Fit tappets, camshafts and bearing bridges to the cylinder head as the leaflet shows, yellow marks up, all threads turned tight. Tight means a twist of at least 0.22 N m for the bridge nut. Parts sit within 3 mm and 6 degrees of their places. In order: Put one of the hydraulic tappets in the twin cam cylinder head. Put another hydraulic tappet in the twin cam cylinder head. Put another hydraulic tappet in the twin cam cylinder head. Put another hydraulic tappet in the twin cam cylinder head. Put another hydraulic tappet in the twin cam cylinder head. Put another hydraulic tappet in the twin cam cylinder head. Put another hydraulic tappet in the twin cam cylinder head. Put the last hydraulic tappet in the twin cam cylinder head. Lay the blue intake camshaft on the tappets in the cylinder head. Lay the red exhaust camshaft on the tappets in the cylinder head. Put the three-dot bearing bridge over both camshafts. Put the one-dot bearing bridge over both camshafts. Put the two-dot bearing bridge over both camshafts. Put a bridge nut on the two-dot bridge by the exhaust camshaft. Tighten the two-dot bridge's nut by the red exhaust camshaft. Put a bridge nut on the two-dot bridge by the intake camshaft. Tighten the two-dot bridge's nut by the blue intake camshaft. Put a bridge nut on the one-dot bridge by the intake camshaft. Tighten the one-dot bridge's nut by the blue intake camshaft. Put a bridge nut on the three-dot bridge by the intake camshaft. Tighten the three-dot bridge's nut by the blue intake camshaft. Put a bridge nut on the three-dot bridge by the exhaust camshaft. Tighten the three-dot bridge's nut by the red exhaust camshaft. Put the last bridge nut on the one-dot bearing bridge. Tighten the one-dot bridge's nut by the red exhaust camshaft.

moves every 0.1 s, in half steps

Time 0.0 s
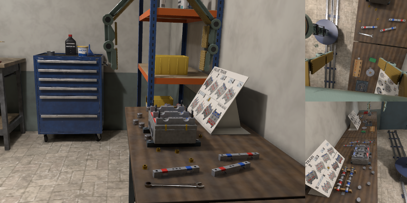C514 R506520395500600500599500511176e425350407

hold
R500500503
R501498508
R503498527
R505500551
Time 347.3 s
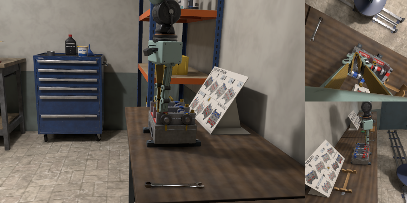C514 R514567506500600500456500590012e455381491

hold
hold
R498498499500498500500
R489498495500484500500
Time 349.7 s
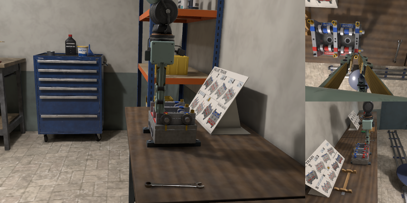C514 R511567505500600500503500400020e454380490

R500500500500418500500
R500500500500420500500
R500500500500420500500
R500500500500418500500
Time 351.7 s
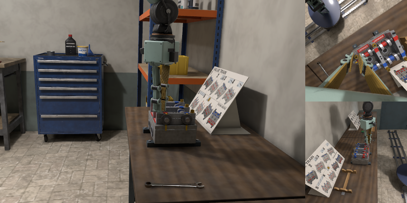C514 R511567505500600500555500583020e454380490

hold
hold
R500500500500512500500
R500500500500542500500
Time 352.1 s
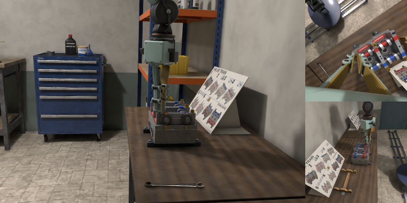C514 R511567505500600500558500582012e454380490

R500498500500570500500
R500498500500582500500
R500500500500584500500
R500500500500582500500
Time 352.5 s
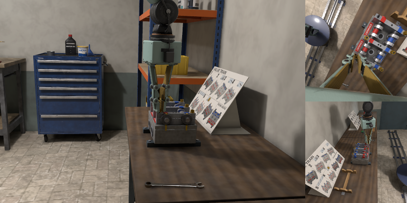C514 R511567505500600500589500545012e454380490

R500500500500582500500
R500500500500584500500
R500500500500584500500
R500500500500584500500
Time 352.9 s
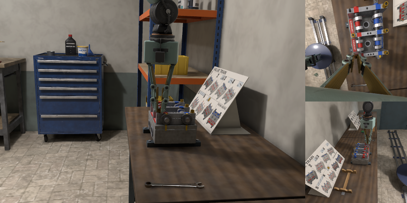C514 R511567505500600500598500478012e454380490

R500500500500584500500
R500500500500584500500
R500500500500582500500
R500500500500582500500
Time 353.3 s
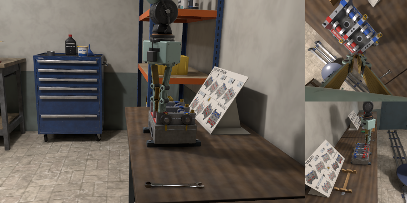C514 R511567505500600500566500425012e454380490

R501500498500584500500
R501498498500584500500
R501498498500584500500
R500500500500582500500
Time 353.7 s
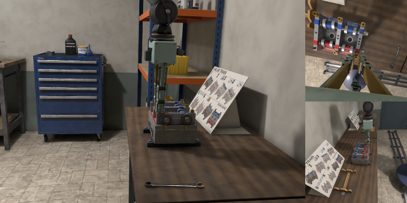C514 R511567505500600500511500401012e454380490

R500500500500584500500
R501500498500584500500
R501500498500584500500
R501500498500582500500
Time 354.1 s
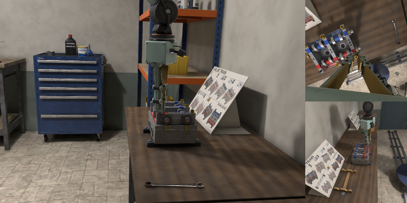C514 R511567505500600500451500413012e454380490

R501500498500582500500
R501500498500584500500
R501500498500584500500
R501500498500584500500
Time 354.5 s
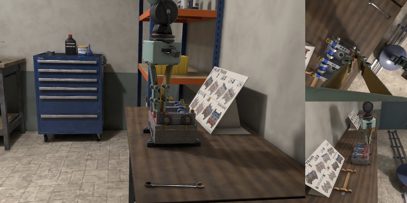C514 R511567505500600500410500457012e454380490

R501500498500584500500
R501500498500584500500
R501498498500584500500
R501498498498582499500
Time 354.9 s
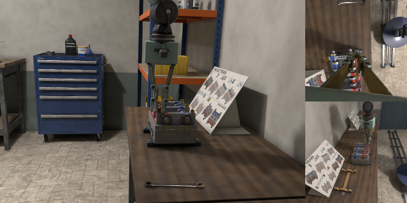C514 R511567505500600500402500518012e455380490

R501498498498582499500
R501500498500584500500
R501500498500584500500
R501500498500584500500
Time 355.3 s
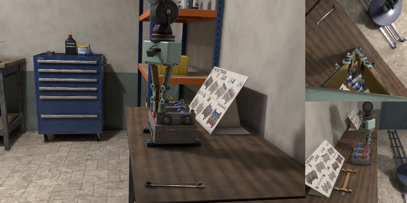C514 R511567505500600500430500572012e455380490

R500498497498568499500
R500498497500536500500
hold
hold
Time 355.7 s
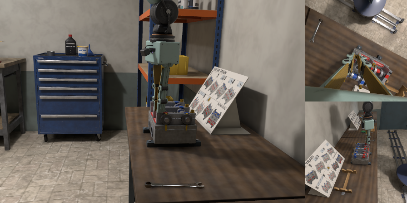C514 R511567505500600500456500590012e455380490

R500498500498498499510
R500498500500498500508
hold
R501500498500500500500
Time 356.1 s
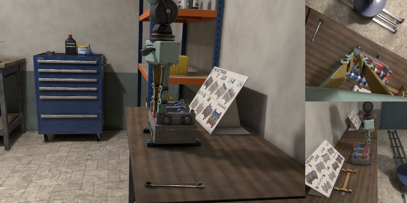C514 R511567505500600500456500590021e454380490

R500502500500496500500
R498500499500468500500
R500500500500436500500
R500500500500420500500
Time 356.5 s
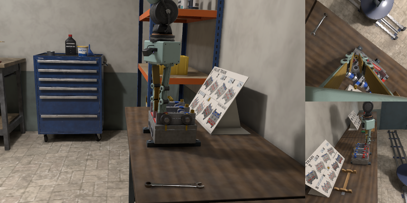C514 R511567505500600500436500577020e454380490

R500500500500416500500
R500500500500416500500
R500500500500416500500
R500502500500418500500
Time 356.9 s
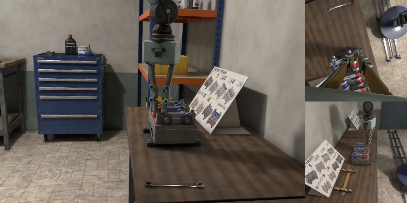C514 R511567505500600500403500526020e454380490

R500500500500418500500
R500498500500416500500
R500500500500416500500
R500500500500416500500
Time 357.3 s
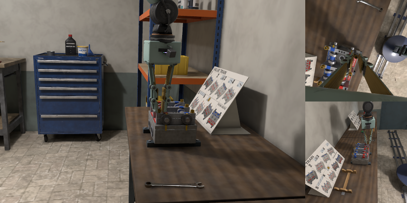C514 R511567505500600500406500465020e454380490

R500500500500416500500
R500500500500418500500
R500500500500418500500
R500500500500418500500
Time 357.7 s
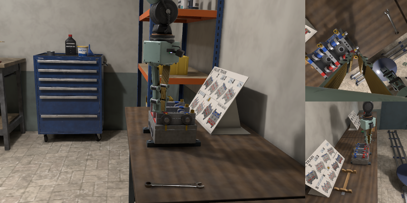C514 R511567505500600500444500417020e454380490

R500500500500416500500
R500500500500416500500
R500500500500416500500
R500500500500416500500
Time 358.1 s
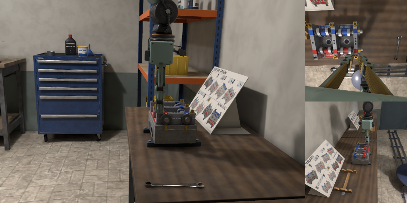C514 R511567505500600500503500400020e454380490

R500500500500416500500
R500500500500418500500
R500500500500418500500
R500500500500418500500
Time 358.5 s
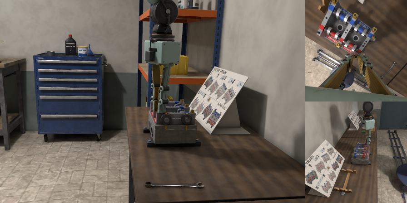C514 R511567505500600500560500420020e454380490

R500500500500416500500
R500500500500416500500
R500500500500416500500
R500500500500418500500
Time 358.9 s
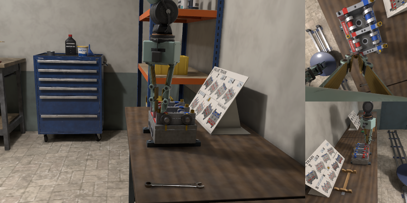C514 R511567505500600500595500470020e454380490

R500500500500418500500
R500500500500416500500
R500500500500416500500
R500500500500416500500
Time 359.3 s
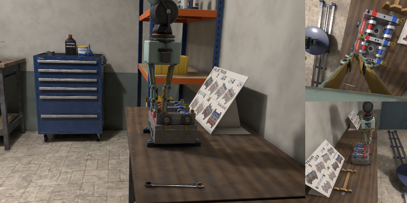C514 R511567505500600500597500524020e455380490

R500500500500418500500
R500500500500418500500
R500500500500424500500
R500500500500454500500
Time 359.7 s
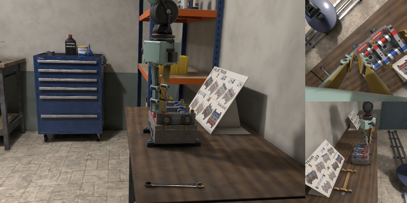C514 R511567505500600500561500579020e455380490

R500500500500484500500
hold
R500500500500502500480
hold
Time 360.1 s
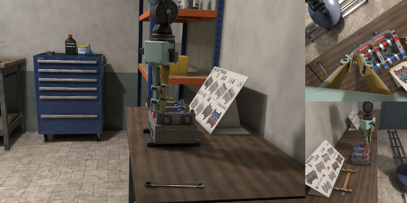C514 R511567505500600500555500583020e455380490

hold
hold
hold
hold
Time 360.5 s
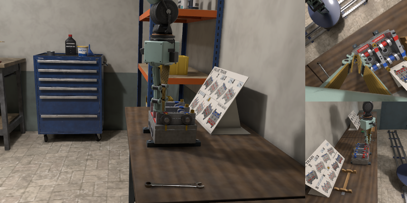C514 R511567505500600500556500583012e455380490

R500500500500508500500
R500500500500538500500
R500500500500568500500
R500500500500580500500
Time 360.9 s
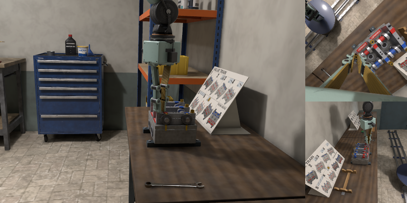C514 R511567505500600500575500566012e455380490

R500500500500582500500
R500500500500584500500
R500500500500584500500
R500500500500582500500
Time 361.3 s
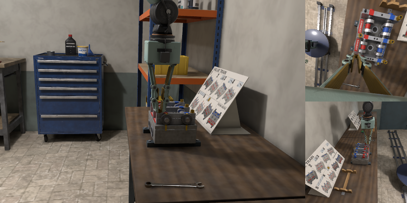C514 R511567505500600500600500510012e455380490

R500500500500582500500
R500500500500584500500
R500500500500584500500
R500500500500584500500
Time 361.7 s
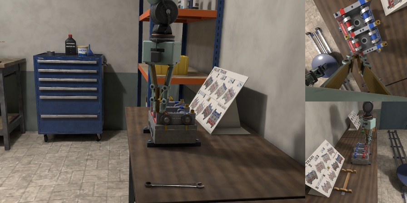C514 R511567505500600500587500450012e455380490

R500500500500584500500
R500500500500584500500
R500500500500582500500
R501500498500582500500
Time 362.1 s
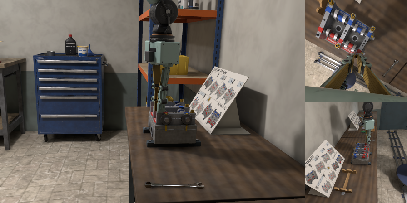C514 R511567505500600500549500413012e454380490

R501500498500584500500
R501500498500584500500
R500500500500584500500
R501500498500584500500
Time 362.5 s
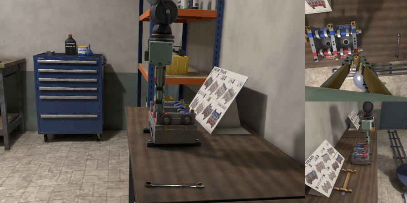C514 R511567505500600500481500402012e454380490

R501500498500584500500
R501500498500584500500
R501500498500582500500
R501500498500582500500
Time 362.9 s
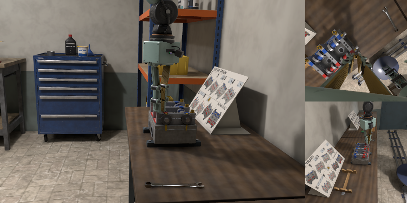C514 R511567505500600500428500431012e455380490

R501500498500584500500
R501500498500584500500
R501500498500584500500
R501500498500584500500
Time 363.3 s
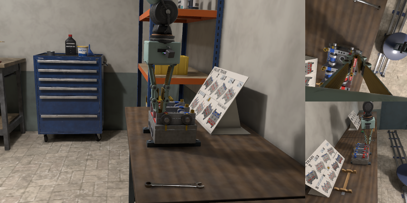C514 R511567505500600500401500486012e455380490

R501500498500582500500
R501500498500582500500
R501500498500584500500
R501500498499584502500
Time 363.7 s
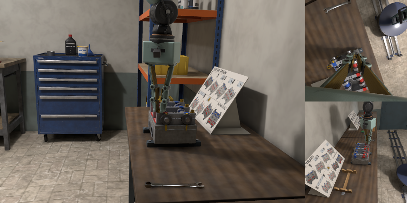C514 R511567505500600500411500546012e455380490

R500500497499582502500
R500500497500582500500
R498500499500570497500
R498500499498540499500
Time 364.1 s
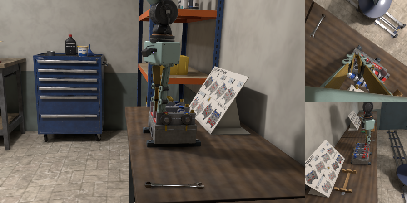C514 R511568505500600500446500584012e454380490

hold
hold
R500500497500500500510
R500500497500500500508
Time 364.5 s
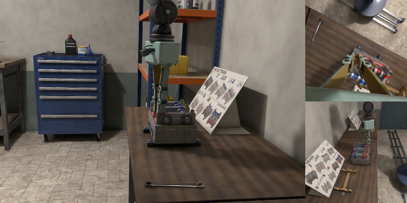C514 R511568505501600500456500590012e454380490

hold
hold
hold
hold
hold
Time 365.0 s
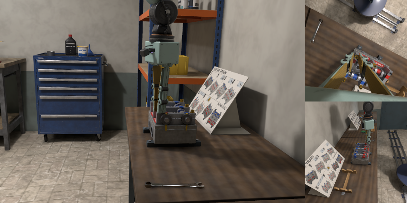C514 R511568505500600500456500590021e454380490

hold
R502500501500496500500
R502500501500472500500
R500500500500440500500
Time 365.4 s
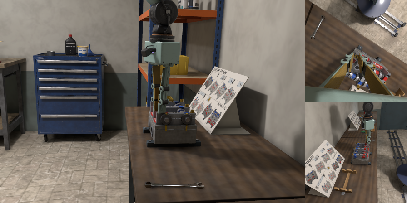C514 R511568505500600500444500583020e455380490

R499500502500420500500
R500500500500416500500
R500500500499416502500
R500500500499416502500
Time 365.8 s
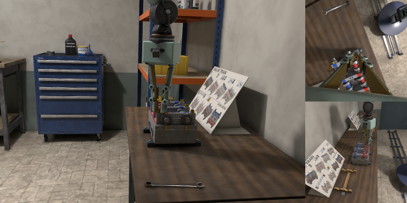C514 R511567505500600500406500535020e455380490

R500500500500416500500
R500500500500416500500
R500498500500418500500
R500500500500418500500
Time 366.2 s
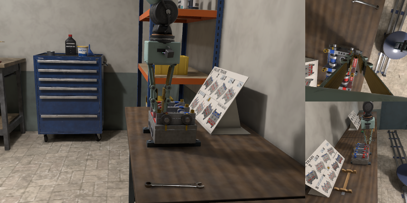C514 R511567505500600500403500474020e454380490

R500500500500416500500
R500500500500416500500
R500500500500416500500
R500500500500416500500
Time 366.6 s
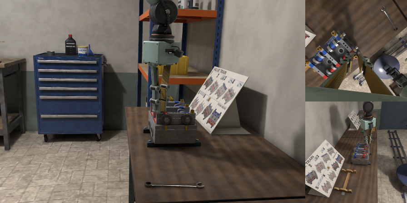C514 R511567505500600500437500423020e454380490

R500500500500416500500
R500500500500418500500
R500500500500418500500
R500500500499416502500
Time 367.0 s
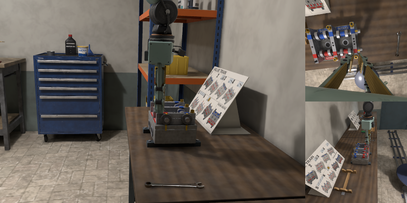C514 R511567505500600500493500400020e454380490

R500500500499416502500
R500500500500418500500
R500500500500416500500
R500500500500416500500
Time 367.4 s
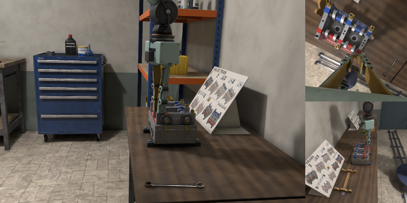C514 R511567505500600500553500415020e455380490

R500500500500418500500
R500500500500418500500
R500500500500416500500
R500500500500416500500
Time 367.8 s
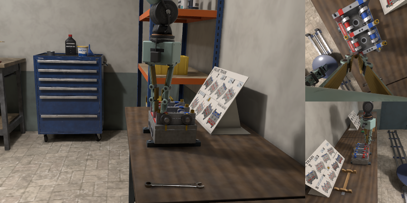C514 R511567505500600500592500462020e455380490

R500500500500418500500
R500500500500418500500
R500500500500416500500
R500500500500416500500
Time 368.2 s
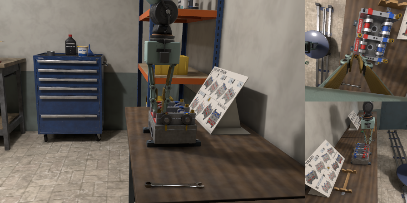C514 R511567505500600500598500522020e455380490

R500500500500418500500
R500500500500416500500
R500500500500416500500
R500500500500422500500
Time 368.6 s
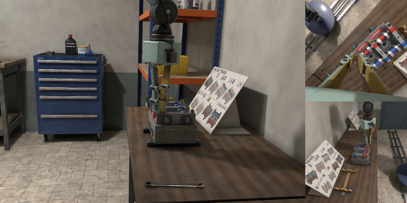C514 R511567505500600500567500574020e455380490

R500500500500452500500
hold
R500500500500498500500
R500500500500500500480
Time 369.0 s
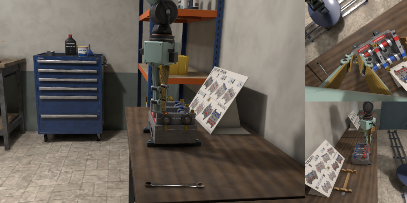C514 R511567505500600500555500583020e454380490

hold
hold
hold
hold
